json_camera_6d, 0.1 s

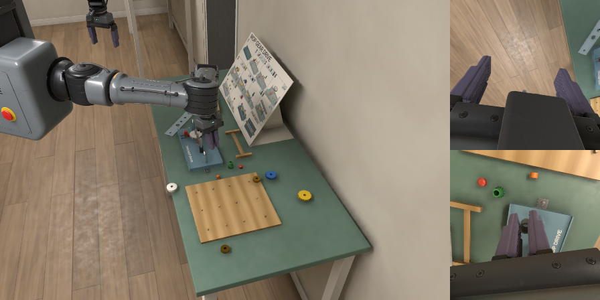R -45 -21 1478, 13 85 51, -79 40 -46, 15. L -506 -456 1599, 0 76 65, 95 20 -23, 94. Base. Camera 1067, 0 -76 -65
{"right": {"position": [-0.045, -0.021, 1.478], "rotation": [0.595, 0.345, -0.726, -0.793, 0.401, -0.460], "gripper": 0.015}, "left": {"position": [-0.506, -0.456, 1.599], "rotation": [0.308, -0.619, 0.722, 0.951, 0.201, -0.234], "gripper": 0.094}, "base": [0.000, 0.000, 0.000]}

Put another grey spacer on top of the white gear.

{"right": {"position": [-0.060, -0.046, 1.500], "rotation": [0.595, 0.346, -0.726, -0.793, 0.402, -0.458], "gripper": 0.000}, "left": {"position": [-0.506, -0.456, 1.599], "rotation": [0.308, -0.619, 0.722, 0.951, 0.201, -0.234], "gripper": 0.094}, "base": [0.000, 0.000, 0.000]}
